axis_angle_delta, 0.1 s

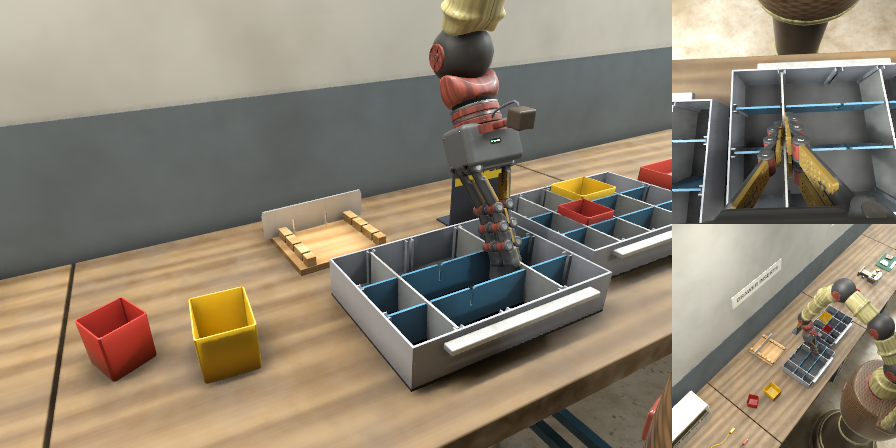R 450 -162 62, -45 8 -89, 18 98 1, 2. Camera 142 322 369, 75 -50 -43, -57 -82 -5

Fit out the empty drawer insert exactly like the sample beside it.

position: -0.1 0.0 -0.7; gripper: 0.0
